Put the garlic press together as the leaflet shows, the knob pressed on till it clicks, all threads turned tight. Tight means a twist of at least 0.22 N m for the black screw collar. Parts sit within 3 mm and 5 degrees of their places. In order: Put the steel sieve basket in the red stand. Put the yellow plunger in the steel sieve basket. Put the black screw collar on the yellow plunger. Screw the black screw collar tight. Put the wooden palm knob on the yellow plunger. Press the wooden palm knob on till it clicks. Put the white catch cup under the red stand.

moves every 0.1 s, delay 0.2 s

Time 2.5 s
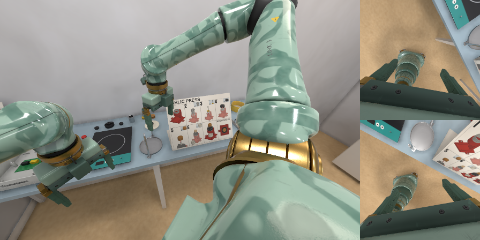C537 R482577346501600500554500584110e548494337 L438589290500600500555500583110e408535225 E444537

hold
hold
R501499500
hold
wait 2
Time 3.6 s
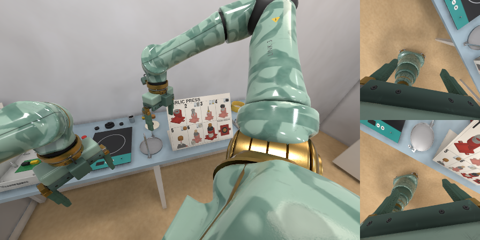C537 R482577346500600500554500584110e548494337 L438589290500600500555500583110e407535225 E444537

L500500500 B521503495
B523503493
B525503493
B526503493
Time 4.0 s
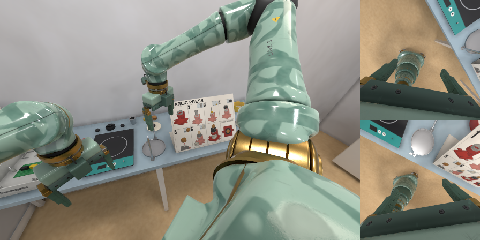C537 R482577346500600500554500584110e549494336 L438589290500600500555500583110e409535224 E444537

B525503494
B524503494
B522502494
B518502495
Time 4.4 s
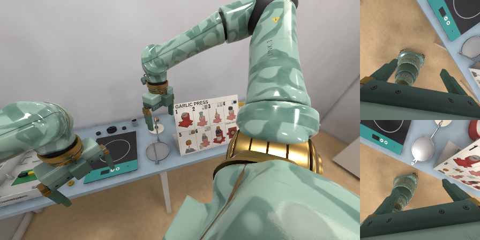C537 R482577346501600500554500584110e549494337 L438589290500600500555500583110e408535225 E444537

B514502496
B510501497
B506500499
B503500500
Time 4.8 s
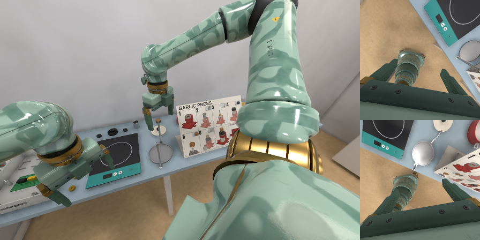C537 R482577346501600500554500584110e549494336 L438589290500600500555500583110e408535224 E444537

B502501499
B504501499
B508502498
B510502497
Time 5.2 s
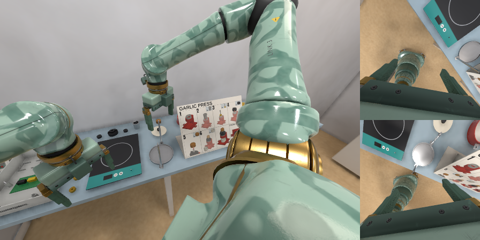C537 R482577346500600500554500584110e548494337 L438589290500600500555500583110e407535225 E444537

B512503497
B515503496
B517503495
B519504495
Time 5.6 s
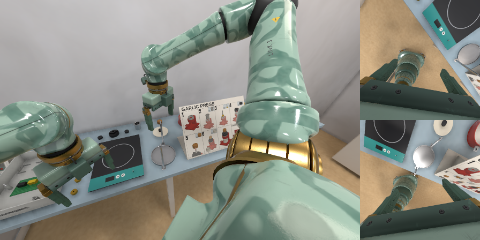C537 R482577346500600500554500584110e548494337 L438589290500600500555500583110e408535225 E444537

B521505494
B523505494
B525505493
B526506493
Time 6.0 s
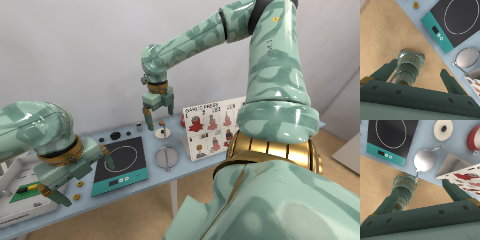C537 R482577346500600500554500584110e548494337 L438589290500600500555500583110e408535225 E444537

B527506493
B527506492
B528506492
B528506492
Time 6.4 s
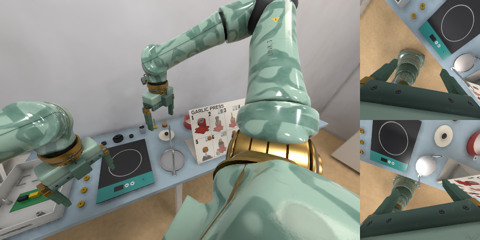C537 R482577346501600500554500584110e550494336 L438589290500600500555500583110e409535224 E444537

B528506492
B529506493
B528506493
B527505492
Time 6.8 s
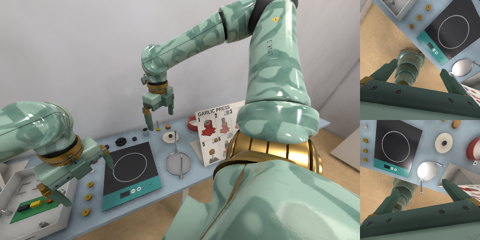C537 R482577346500600500554500584110e550494336 L438589290500600500555500583110e409535224 E444537

B526505493
B525506493
B524505493
B523505494
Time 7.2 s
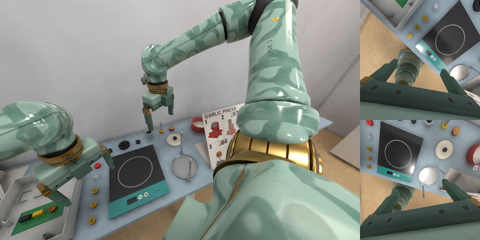C537 R482577346501600500554500584110e548494336 L438589290500600500555500583110e408535224 E444537

B521505495
B519504495
B516503495
B514503496
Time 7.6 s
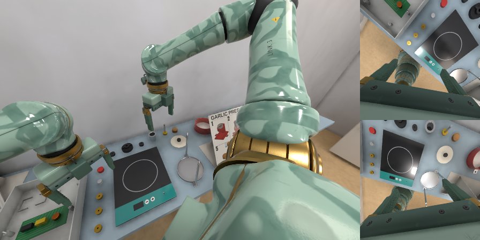C537 R482577346501600500554500584110e549494337 L438589290500600500555500583110e408535225 E444537

B512503497
B510502497
B507501498
B504501499
